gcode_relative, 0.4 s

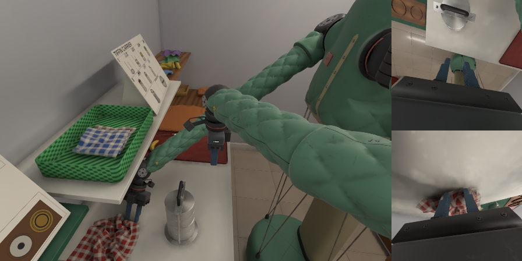R 891 325 23, 11 52 -85, -98 22 0, 32. L 568 300 373, -1 0 -100, 5 -100 0, 32. Base. Camera 574 843 827, 9 -84 -54, -99 -12 2

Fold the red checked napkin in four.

T1 G91 G1 X-0.8 Y1.5 Z-2.1 A0.0 B0.1 C0.1 S32.5
T2 G91 G1 X0.0 Y0.2 Z0.0
